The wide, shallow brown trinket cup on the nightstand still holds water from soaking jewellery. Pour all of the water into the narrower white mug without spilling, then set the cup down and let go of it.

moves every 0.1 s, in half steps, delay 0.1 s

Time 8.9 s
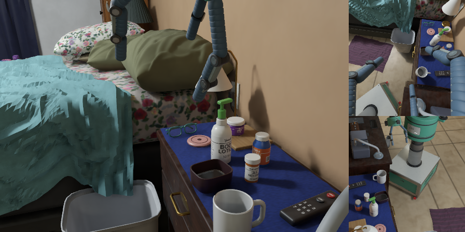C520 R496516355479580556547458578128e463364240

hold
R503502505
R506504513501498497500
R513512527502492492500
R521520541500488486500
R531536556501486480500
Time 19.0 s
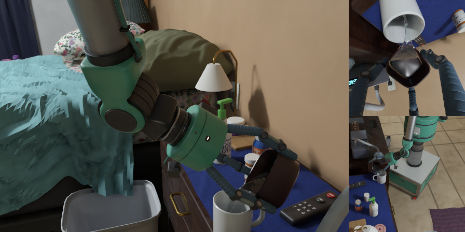C520 R540573363584554505471538588100e463423294

R487494502493500471500
R483492504493500468500
R481492503493500464500
R479490505491500462500
R479490505490500461500
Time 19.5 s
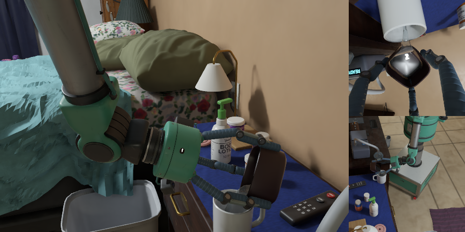C520 R536571363595530502483549585100e456434302

R477488506492498460500
R479490505492498460500
R479492505491500462500
R481496503493500464500
R485496503493500468500
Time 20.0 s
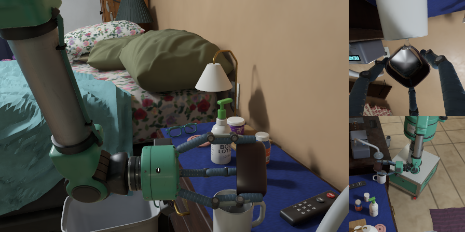C520 R530569365600498501501559581100e451452310

R489498502495500479500
R496498501498500489500
R498498501499498496500
R500500500
hold
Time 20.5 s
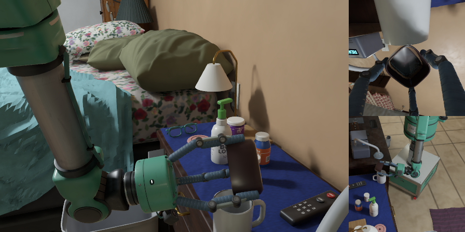C520 R528568365599484502508560579100e450463314

hold
R501498504501500504500
R500498510502500511500
R500498517505500521500
R500502524506500530500
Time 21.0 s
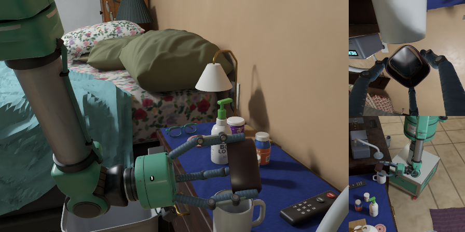C520 R528568367599489502505560580100e450461313

R498500533507500536500
R497502536508500540500
R497502538509500542500
R497504538509500542500
R495506539506500542500
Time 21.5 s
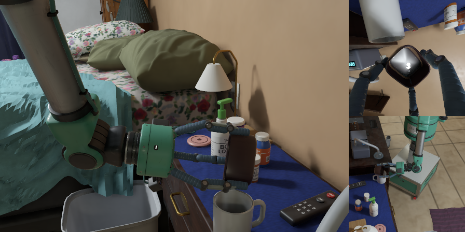C520 R528569375598521502487553584100e449445309

R495504539506498542500
R495506539509498542500
R495506539509500542500
R495510539509500542500
R495510542509498542500
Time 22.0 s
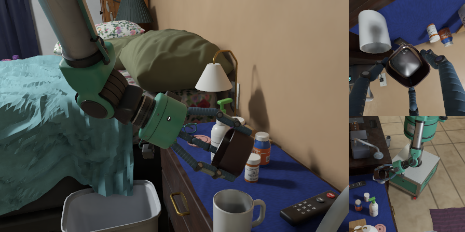C520 R526571386584554505470539587100e453431305

R495512542509498542500
R496512544509498542500
R494514545506500542500
R493518543506500542500
R493522543509498542500
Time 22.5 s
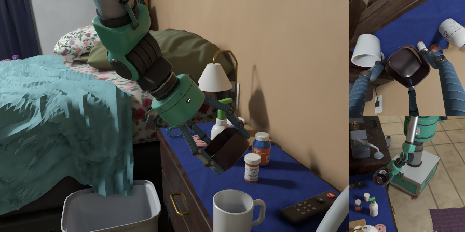C520 R525575397560579510459520589100e461423304

R495524542509498542500
R494528541509498542500
R492536542509500542500
R493544536509500542500
R495552535509498542500
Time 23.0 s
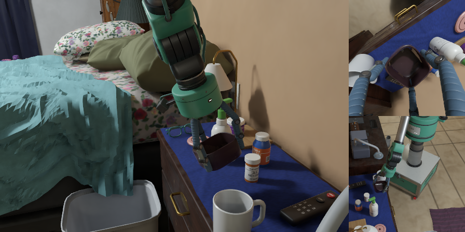C520 R523582408528594517455497589100e472423308

R494566531509498542500
R494572523510498539500
R496574515508498526500
R496568508505500514500
R497552502
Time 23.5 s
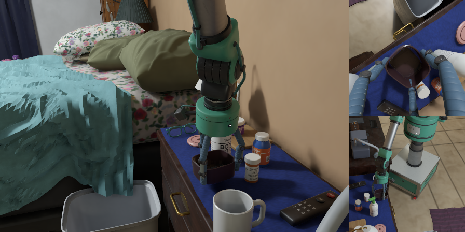C520 R522599415500597523458479588100e486435313

R499536498501500502500
hold
R499504498
hold
hold
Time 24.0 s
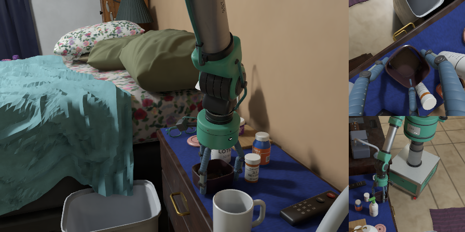C520 R521605415498597524459477588100e487441315

R499502498500500500528
hold
hold
hold
hold
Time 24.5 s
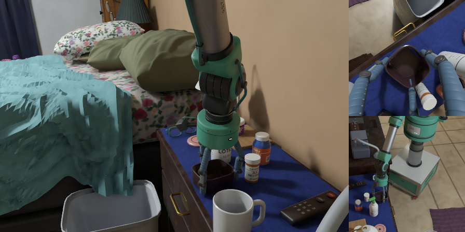C520 R521605415498597524459478588102e487441315

hold
hold
hold
R500496500
R498488497
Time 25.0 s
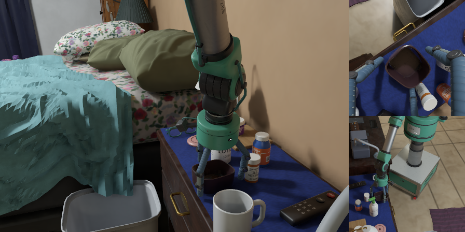C520 R521605415498597524459477588128e487442315

R496476493500498500500
R497452485
R498430475500500500500
R496412466507502496500
R495410460512502489500
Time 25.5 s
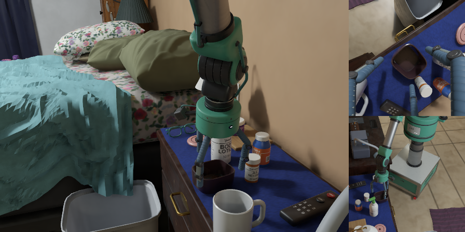C520 R521594411499597525458477588128e486433311

R494416456518500483500
R493424454523500480500
R490432453523502480500
R490438453519502482500
R491454462509502489500
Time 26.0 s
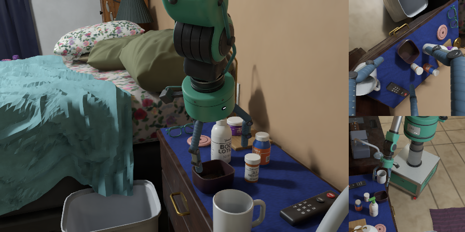C520 R519573400514589543455468583128e478410295

R494474473504502495500
R498490489
hold
R502500499
hold
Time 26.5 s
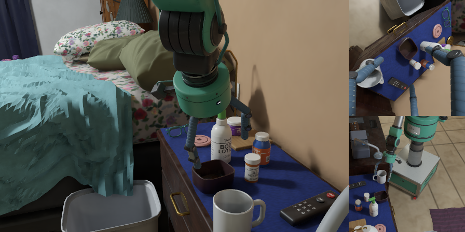C520 R518569395518587545454467582128e475402290

hold
hold
hold
hold
hold
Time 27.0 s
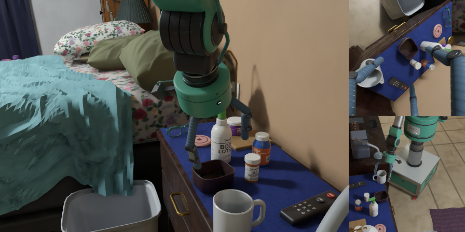C520 R518568395518587545454467582128e475402290

hold
hold
hold
hold
hold
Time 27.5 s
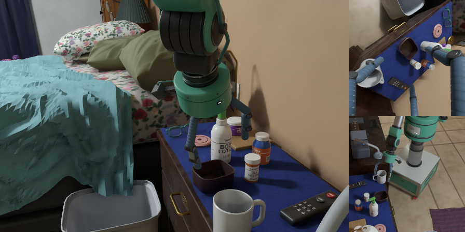C520 R518568395518587545454467582128e475402290

hold
hold
hold
hold
hold
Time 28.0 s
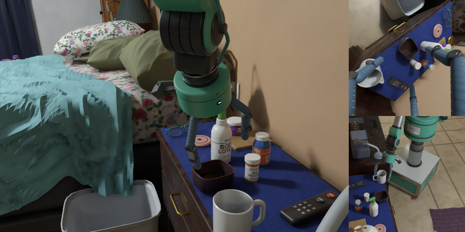C520 R518568395518587545454467582128e475402290

done
